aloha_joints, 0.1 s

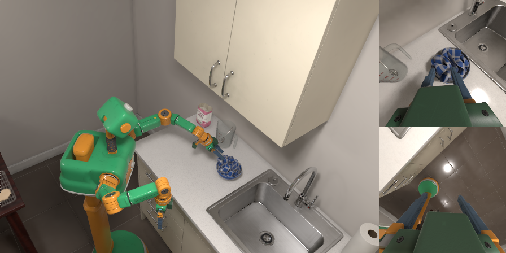R joints 151 45 -132 83 -52 103 -153, 347 -252 263, 0 0 -100, 0 -100 0, 80. L joints 102 43 -105 70 73 -55 46, 584 273 143, 64 11 -76, 18 -98 1, 40. Torso joints 848. Camera 493 -1044 1597, -6 72 -69, 99 14 7
[1.777, 0.749, -1.833, 1.223, 1.270, -0.955, 0.807, 0.50, 2.644, 0.787, -2.296, 1.457, -0.910, 1.789, -2.668, 1.00, 0.848]

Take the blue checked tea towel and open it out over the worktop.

[1.725, 0.705, -1.825, 1.127, 1.279, -0.905, 0.769, 0.50, 2.644, 0.787, -2.296, 1.457, -0.909, 1.790, -2.668, 1.00, 0.848]
